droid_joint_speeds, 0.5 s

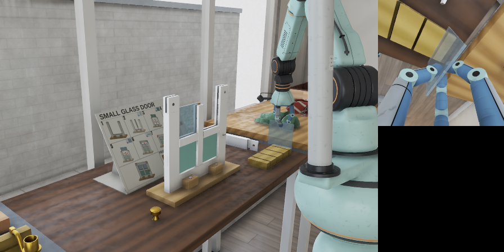R joints 28 27 115 -5 26 51, 384 -242 139, 3 -13 -99, 27 -95 13, 6, tips 0 -6 146, 11 8 148, -11 8 148. Torso joints 286. Base. Camera -501 882 525, 78 -56 -28, -58 -81 1

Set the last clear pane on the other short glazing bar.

[-0.22, -0.47, 0.23, 0.09, 0.24, -0.42, 0.94, 0.000, 0.000, 0.000, 0.000, 0.000, 0.000, 0.000, 0.000, 0.000, 0.000, 0.000, 0.000, 0.000]
